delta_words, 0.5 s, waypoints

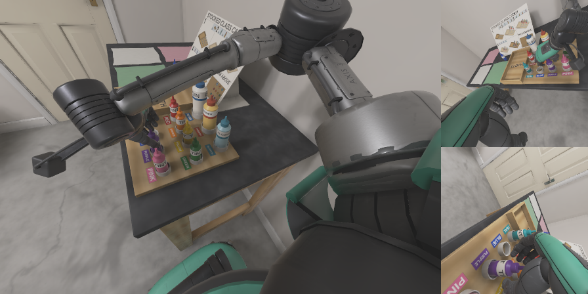R -150 305 272, 30 91 30, -63 -5 78, 40, tips 15 19 124, 21 75 125, 4 74 125, -13 75 122, -28 77 109. L -399 134 117, 0 100 1, -36 0 -93, 42, tips 15 -18 125, 22 -75 126, 4 -75 125, -12 -75 122, -28 -78 109. Base. Head -35 40. Camera 394, 9 76 64, 99 -12 0

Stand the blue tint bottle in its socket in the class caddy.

R right 8 up 144 near 4 tipnear 19 ccw 14 tipleft 14 open 1t499500500i500500500m500500500r500501500l500499500 L right 0t500500500i500500500m500500500r500500500l500500500 B500500500
